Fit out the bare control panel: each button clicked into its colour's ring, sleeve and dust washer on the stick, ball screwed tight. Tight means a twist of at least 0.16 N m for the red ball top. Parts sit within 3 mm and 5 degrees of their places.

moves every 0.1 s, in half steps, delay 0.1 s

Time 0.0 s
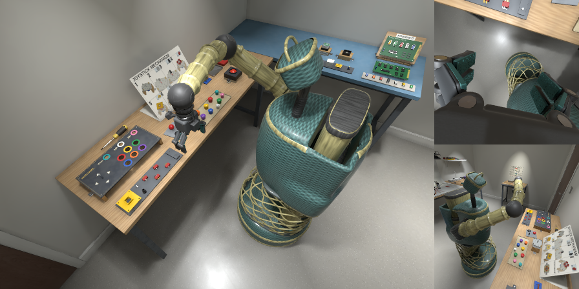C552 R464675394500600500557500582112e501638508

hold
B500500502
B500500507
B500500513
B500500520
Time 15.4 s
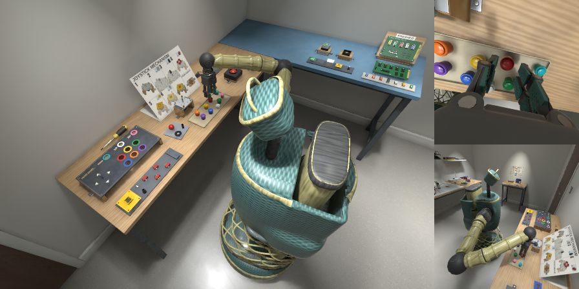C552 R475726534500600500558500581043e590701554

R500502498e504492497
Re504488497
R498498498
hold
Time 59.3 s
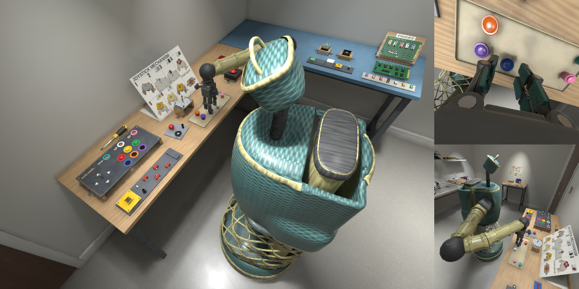C552 R476727507500600500551500586043e587666554

R498536500
R500526498
R500514498
hold
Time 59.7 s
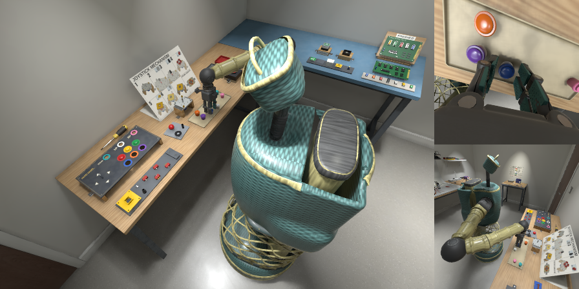C552 R475734508500600500551500586043e586666555

hold
R500498498500500500460
R500500498500500500460
R500500500500500500460
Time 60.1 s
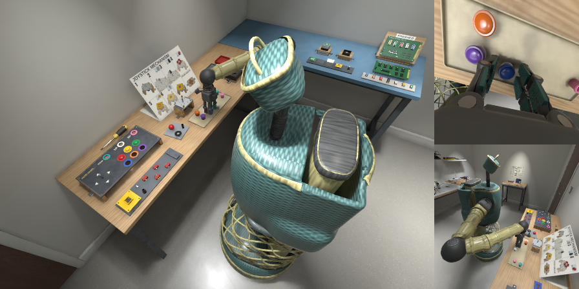C552 R475735508500600500551500586043e586666555

R500500500500500500469
hold
hold
R500494498
R500484498
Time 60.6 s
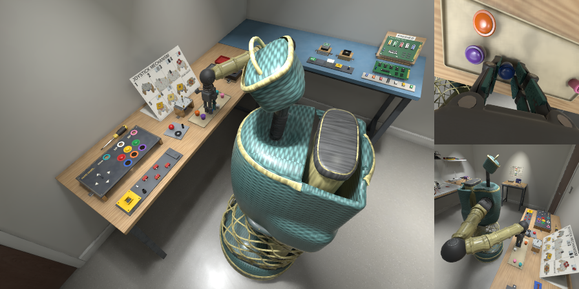C552 R475735508500600500551500586030e586667555

R498462498
R493440493500498500500
R472426473500494500500
R447426451500490498500
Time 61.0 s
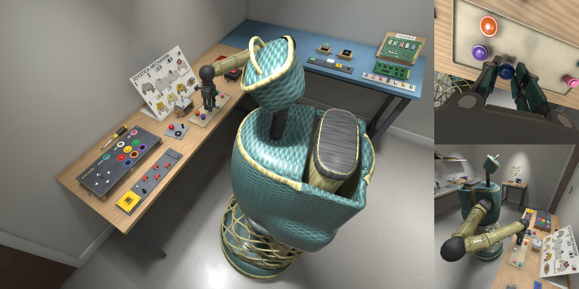C552 R475727507499600500550500586030e586665554

R428444431500488498500e390390495
R419464420500488500500e379400488
R414478415500490500500e368408479
R412488415498490502500e367418470
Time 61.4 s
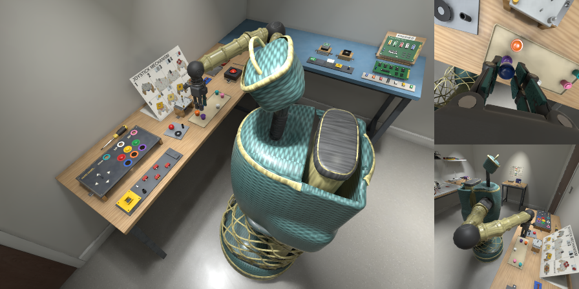C552 R461714493500600501543499590030e565642553

R408496414498488502500e366430464
R407498412498488502500
R409500411498488502500
R409502411498488502500
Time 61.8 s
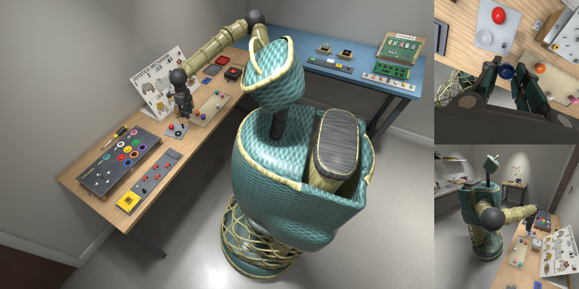C552 R441713474500600501536499593030e535626545

R408502414498488500500
R408500414498488500500
R408500414498488502500
R408500414500488502500
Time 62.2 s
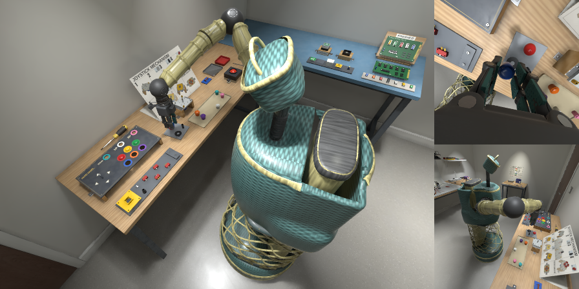C552 R422713455501600500527499596030e507619532

R408500414500488502500
R408502414498488502500
R408502414498488502500
R408502416500490502500
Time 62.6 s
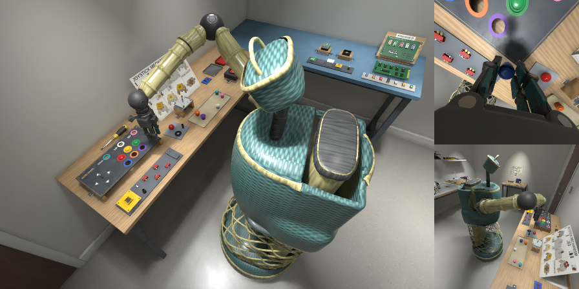C552 R402713435501600500518499598030e484618516

R412506419500490502500
R417506422498490502500
R426510431498490502500
R436512442500492502500
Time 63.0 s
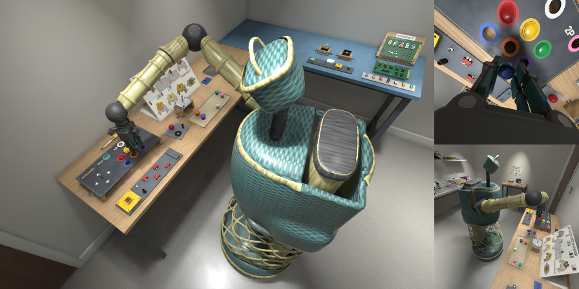C552 R384714417501600500510500600030e465622499

R449518454500494502500
R461522469500494502500
R478524487e483510482
R494522497
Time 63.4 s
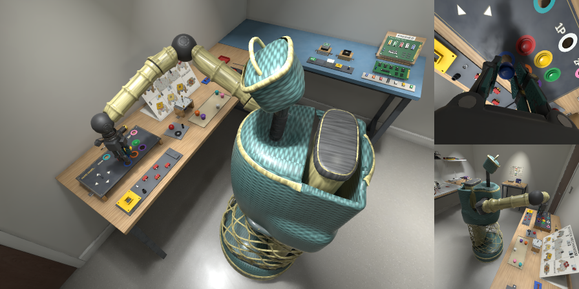C552 R372717406501600500504500600030e455627488

R500514500
hold
R500502500
hold
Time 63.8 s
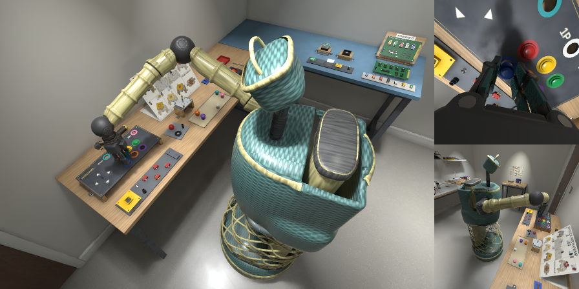C552 R372720406500600500504500600030e454628487

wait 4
R500500502
hold
hold
hold
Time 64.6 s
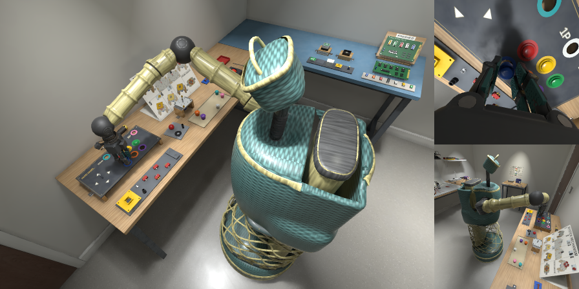C552 R372721406500600500504500600030e454628487

hold
R500502500
R498506500
R498510500
R500512500
R502512500
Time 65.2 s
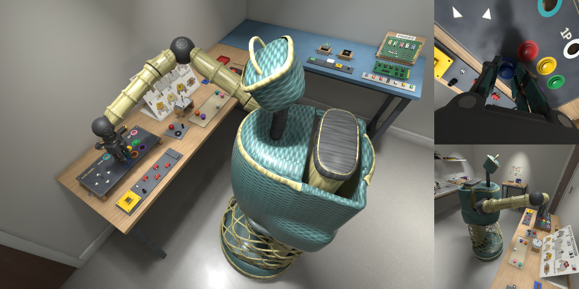C552 R371722406500600500504500600030e454628487

R502510500
R500510500
R500512500
R500512500
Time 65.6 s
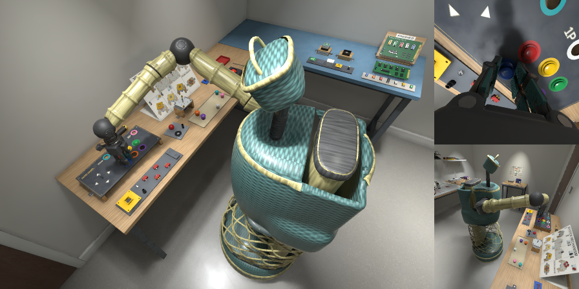C552 R371724406500600500504500600030e453630487

R500512500
R500512500
R500508500
hold
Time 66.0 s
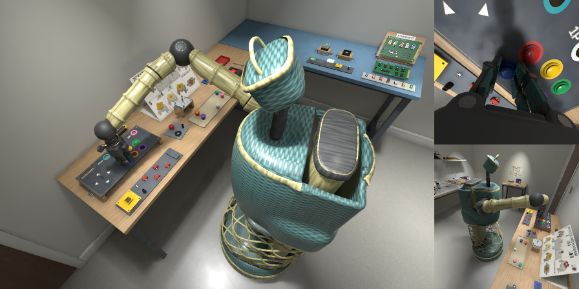C552 R371727406500600500504500600030e453631487

hold
R500500500500500500510
R500500500500500500506
hold
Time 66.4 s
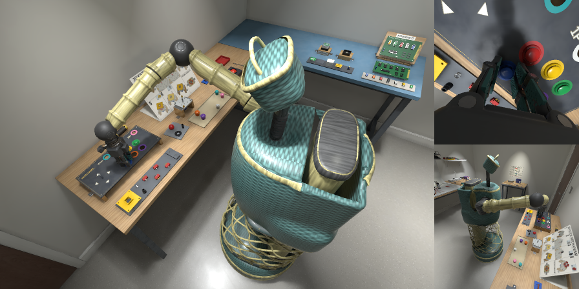C552 R371727406500600500504500600034e452631487

hold
R502498500
R502490500
R500482500
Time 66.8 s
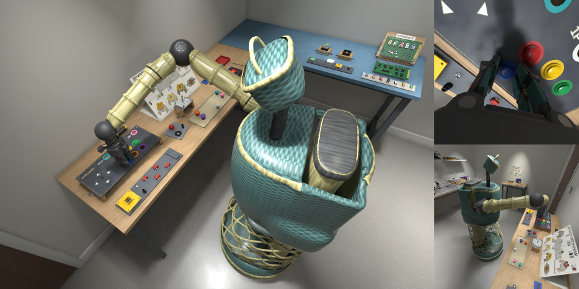C552 R371727406500600500504500600037e453631487

R500484498
hold
hold
R500500500500500500463
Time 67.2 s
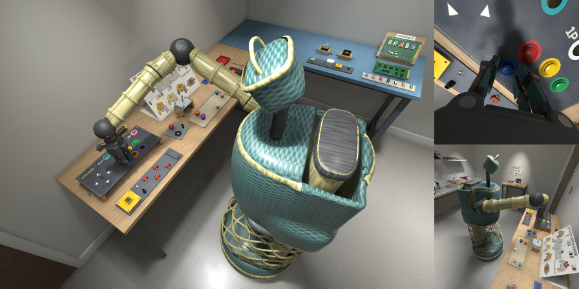C552 R372725406500600500504500600037e453630487

hold
hold
hold
hold
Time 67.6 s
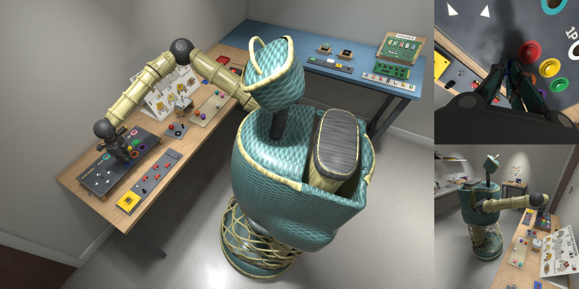C552 R371725406500600500504500600000e453630487

hold
R500502500
R500508500
R500516500
R500520500
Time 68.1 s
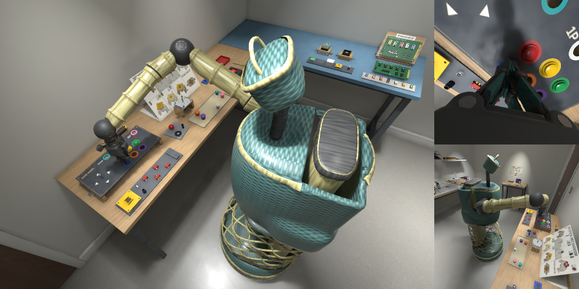C552 R371725406500600500504500600000e453630487

R500528500
R500536500
R500538500
R500540500
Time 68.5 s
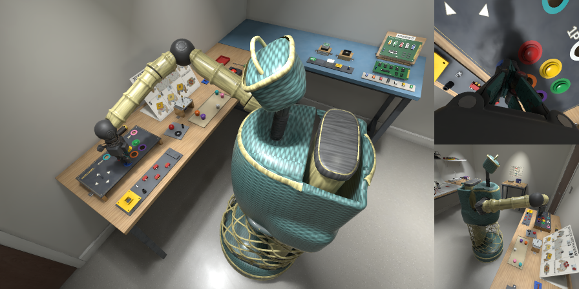C552 R372726406499600500504500600000e453631488

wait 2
R500534500
R500526500500500500537
R502502502
R509476509500502498500
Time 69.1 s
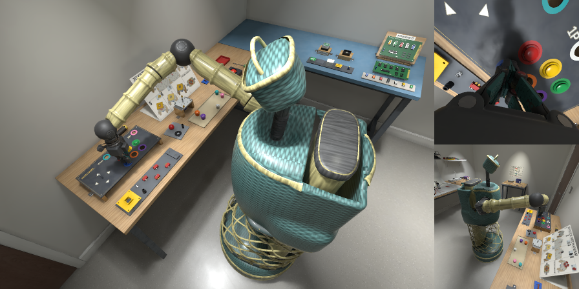C552 R372726406499600500504500600000e453631488

R533462536500506498500e537466533
R559458567500510500500
R576472585500512500500
R581488592500512500500
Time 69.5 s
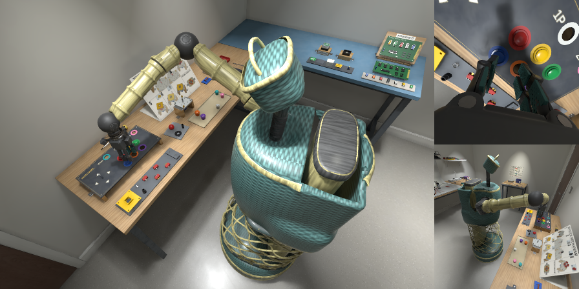C552 R378720414500600500508500600043e460625495

R581496592500512500500
R581494590500512498500
R581498592500512498500e591490575
R579500590500512498500e592492568
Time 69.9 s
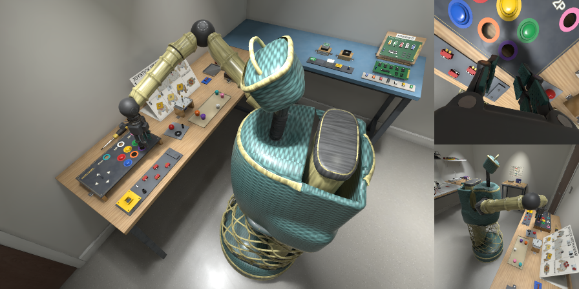C552 R395718434499600500517500599043e478622514

R581500590500512498500
R581500590502512498500
R581500590502512498500
R579500590500512498500
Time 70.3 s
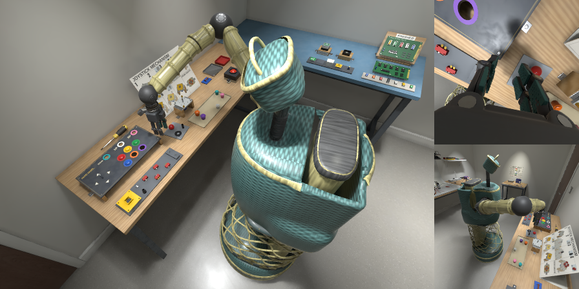C552 R412718454499600500526500597043e500621529

R581500592500512500500
R581500592502512498500
R579500590502512498500
R576502587502512498500
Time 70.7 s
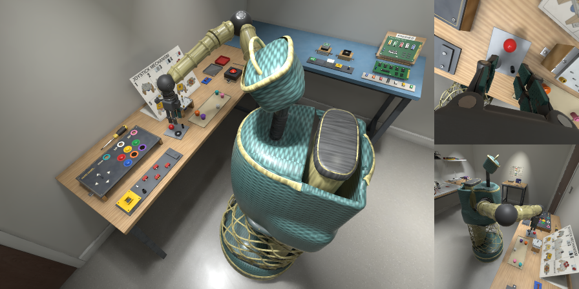C552 R430718474499600500534501594043e524626542

R576506585502512498500
R572508581502512500500
R562510572502510500500
R553514561502508498500
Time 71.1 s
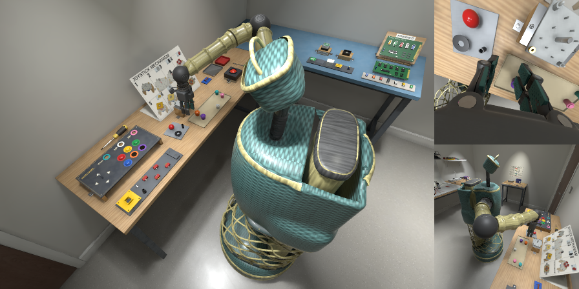C552 R445719493499600500543501590043e549636551

R539520547500506498500
R527524533500504498500
R514522516
R504520503502502500500
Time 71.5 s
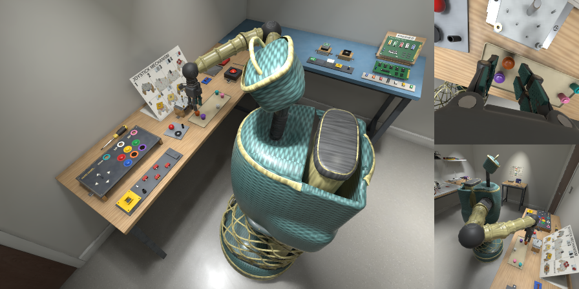C552 R455723504499600499547501588043e563645554

R500512498
R500504500
R500500500
hold
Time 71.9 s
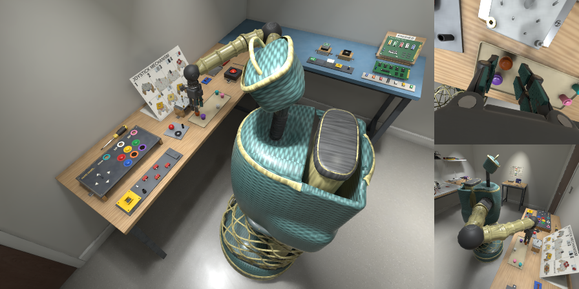C552 R455726505500600500548500588043e564646554

hold
hold
R498512498
R494526499
R494536499
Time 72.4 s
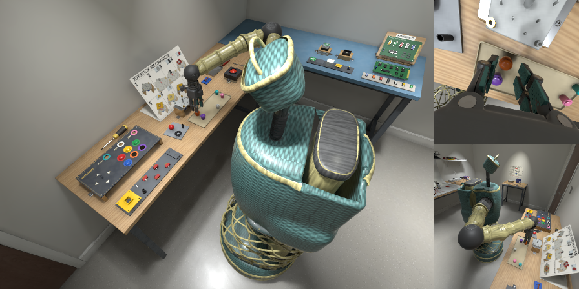C552 R455727504499600500548500588043e563646554

R498538498
R500526498
R502512498
R500504498
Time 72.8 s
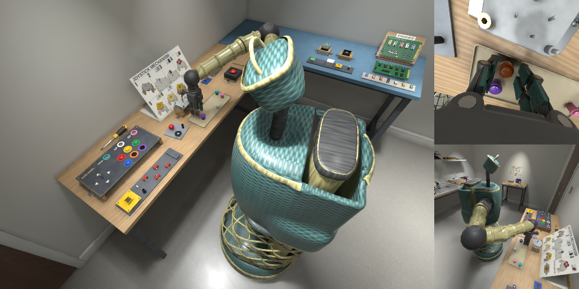C552 R454734505500600500548500588043e561647554

hold
hold
R500500498500500500460
R502500498500500500460
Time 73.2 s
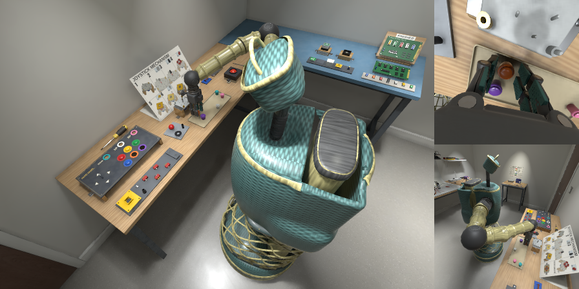C552 R454735504500600500548500588043e560647554

R500498500500500500460
R500498500500500500469
hold
hold
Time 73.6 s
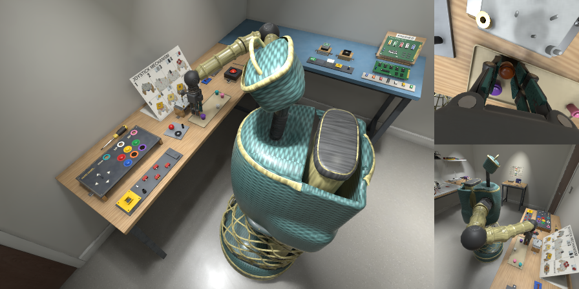C552 R454735504500600500548500588030e561647554

hold
R500494498
R500484498
R500462498500498500500
R495440495502496500500
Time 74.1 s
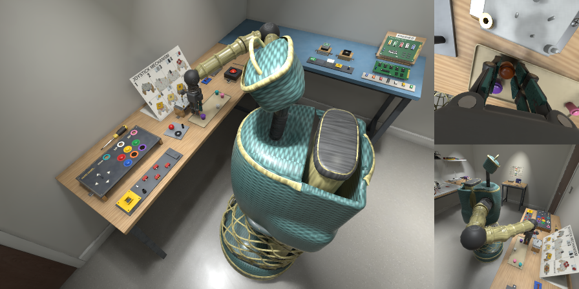C552 R454732504499600500548501588030e561647554

R479420479502494500500
R458414457500490498500
R437436434500488498500
R422466416500486500500e387438471
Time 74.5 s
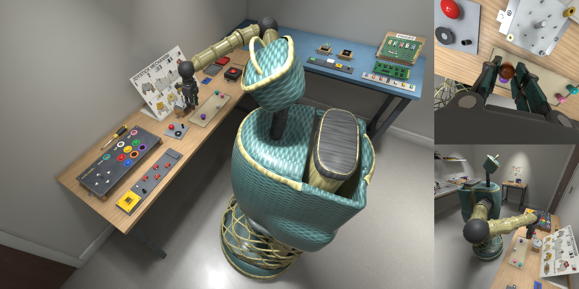C552 R448715498500600500542500591030e557639552

R415488411500486500500
R413498409498486500500
R413502407498488502500
R413502407498488502500
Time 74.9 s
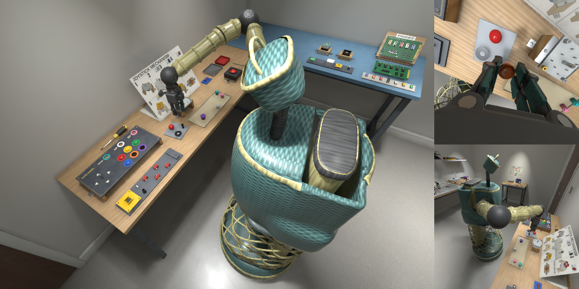C552 R430713478501600500533499594030e531626544

R413500409498486502500
R413502409500486502500
R413502409500486502500
R411500407498486502500
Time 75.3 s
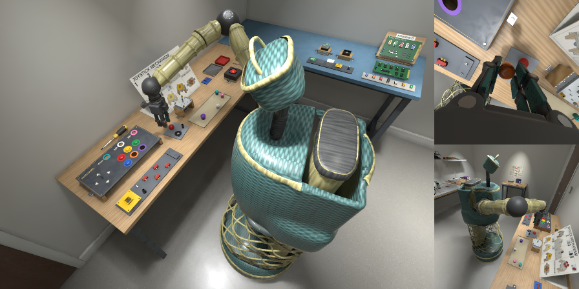C552 R412713458500600501523499597030e505620531

R413502409498488502500
R415504411500488502500
R418506414500488502500
R423508420498488502500
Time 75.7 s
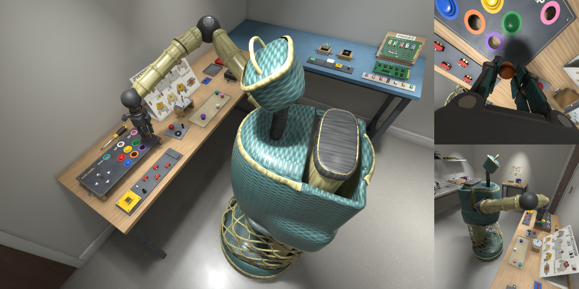C552 R393713438500600501513499599030e483619516

R430510429498490502500
R439514440500492502500
R453518452500492502500
R467524468500494502500
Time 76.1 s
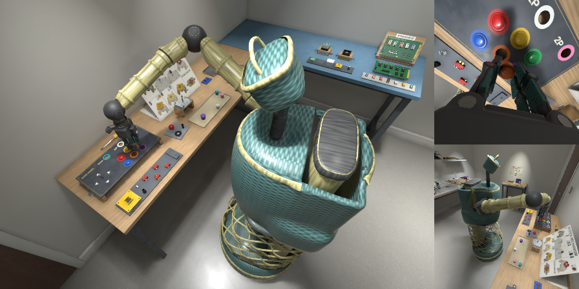C552 R379715422500600500506500600030e467623502

R484524486
R496522497
R500512500e498502498
R500506500e500498498
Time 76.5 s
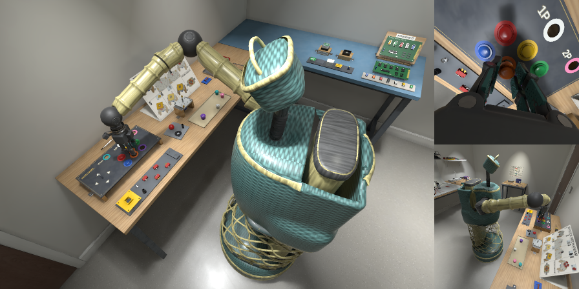C552 R376720419500600500504500600030e462626498

Re500498498
hold
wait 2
R502502500
R502506500
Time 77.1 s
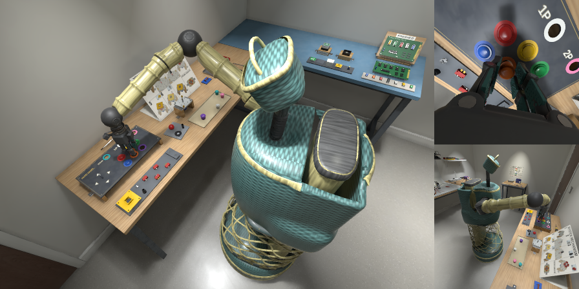C552 R376721419499600500504500600030e462626497

R502508500
R500510500
R500510500
R500512500
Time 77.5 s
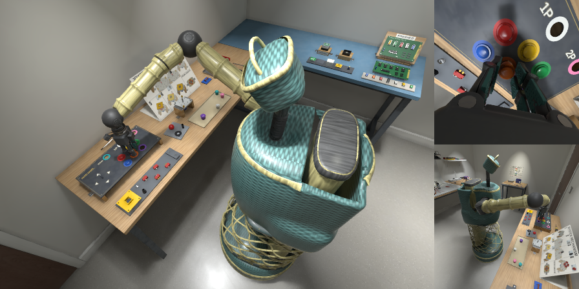C552 R377723420500600500504500600030e461627497

R500512500
R500512500
R500512500500500498500
R502512500
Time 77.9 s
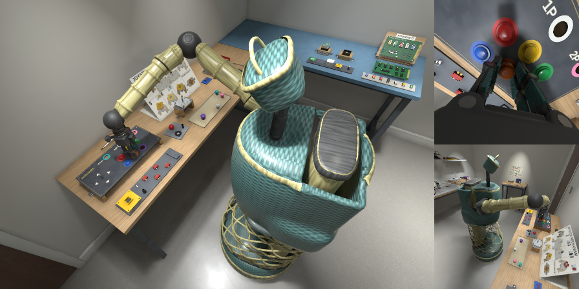C552 R376725420500600500504500600030e461628498

R502512500
R502508500
R502504500
hold
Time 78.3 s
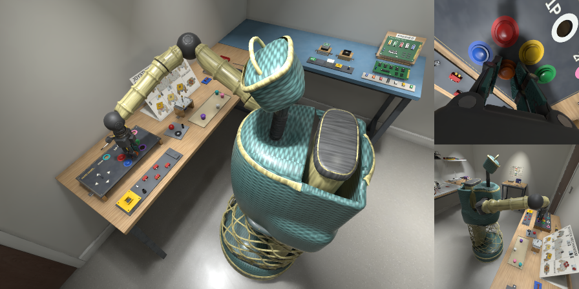C552 R376727420500600500504500600030e460629498

hold
hold
R502500500500500500510
R500500500500500500506
hold
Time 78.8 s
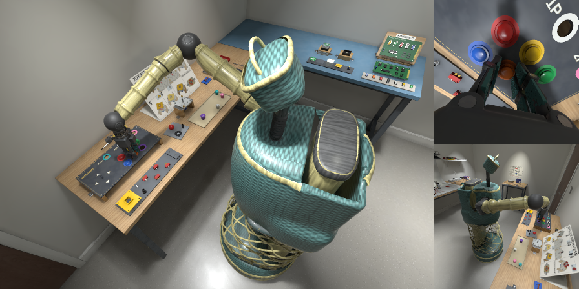C552 R377727420500600500504500600037e460629498

hold
R502494498
R502484498
R500482500500500500464
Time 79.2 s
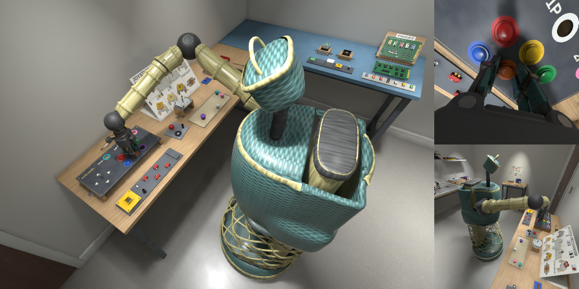C552 R377727420500600500504500600036e460629498

hold
R500498500
hold
R500502498
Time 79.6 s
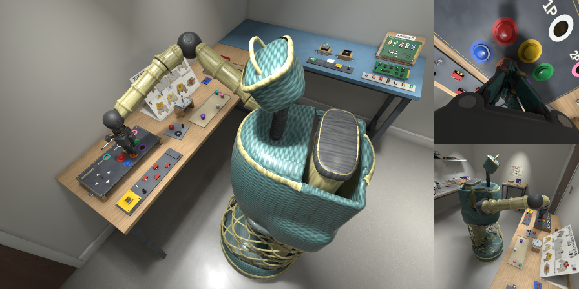C552 R377725420500600500504500600000e461628498

R500508498
R500516500
R500520500
R500528500
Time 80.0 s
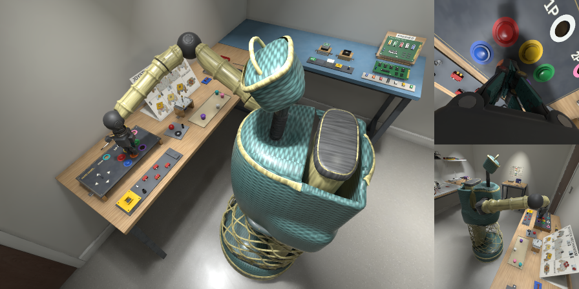C552 R377726419500600500504500600000e460629498

R500536500
R500538500
R500538500
hold
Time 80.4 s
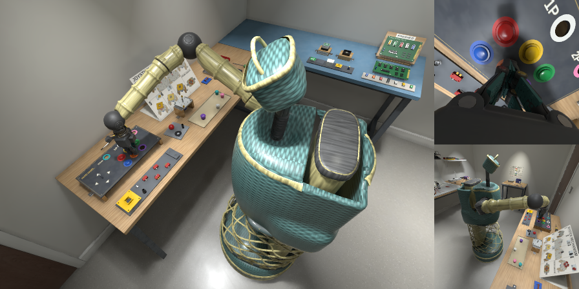C552 R377726419499600500504500600000e460629498

hold
R500532500
R500524502500500498537
R503500504
R509474509500502498500e515480506
R539460531500506500500e542466531
